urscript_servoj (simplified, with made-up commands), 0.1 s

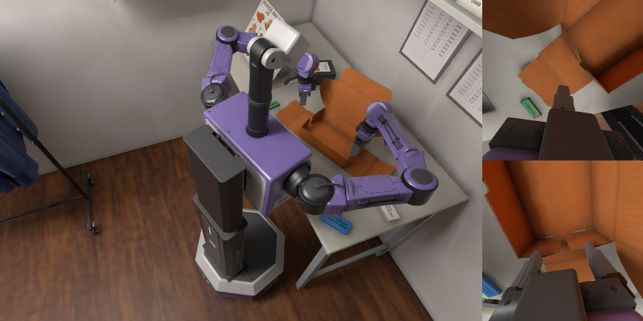R joints 98 41 78 99 -55 -99 -7, 511 -150 91, 0 0 -100, 100 8 0, 83. L joints 108 50 71 109 -52 -91 40, 481 170 119, 3 -9 -100, -68 -73 5, 0. Torso joints 700. Base. Camera -363 -432 1086, 36 44 -82, 79 -62 1
right: servoj([1.7054, 0.7091, 1.3611, 1.7236, -0.9592, -1.7262, -0.1240])
right: rq_move(31)
left: servoj([1.8934, 0.8695, 1.2312, 1.9075, -0.9051, -1.5849, 0.7003])
left: rq_move(255)
set_torso([0.700])
set_base([0.000, 0.000, 0.0000])

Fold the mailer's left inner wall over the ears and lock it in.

right: servoj([1.6955, 0.7115, 1.3579, 1.7260, -0.9738, -1.7147, -0.1271])
right: rq_move(30)
left: servoj([1.9009, 1.0291, 1.1704, 1.9017, -0.8805, -1.5271, 0.9191])
left: rq_move(254)
set_torso([0.698])
set_base([0.000, 0.000, 0.0002])
